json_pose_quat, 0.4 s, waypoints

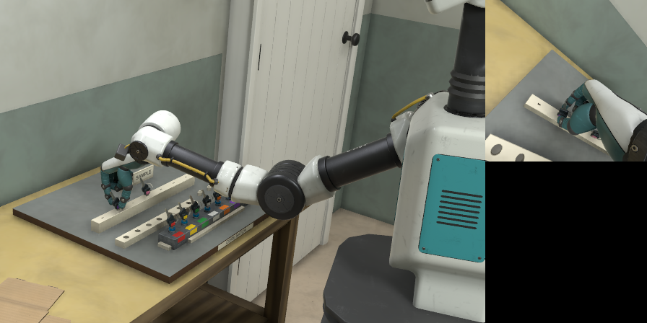R 696 -294 69, 0 0 -100, 96 -28 0, 5, tips 15 32 125, 16 61 126, 6 43 74, -10 40 66, -21 39 60. Base. Camera 79 1024 773, 23 -90 -38, -96 -28 9
{"arm": {"position": [0.696, -0.294, 0.069], "rotation": [0.001, -0.799, -0.602, 0.003], "gripper": 0.005, "thumb": [0.015, 0.032, 0.125], "index": [0.016, 0.061, 0.126], "middle": [0.006, 0.043, 0.074], "ring": [-0.010, 0.040, 0.066], "little": [-0.021, 0.039, 0.060]}, "base": [0.000, 0.000, 0.000]}

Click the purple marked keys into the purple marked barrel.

{"arm": {"gripper": 0.000, "thumb": [0.015, 0.036, 0.124], "index": [0.017, 0.051, 0.125], "middle": [0.006, 0.043, 0.073], "ring": [-0.010, 0.040, 0.065]}}
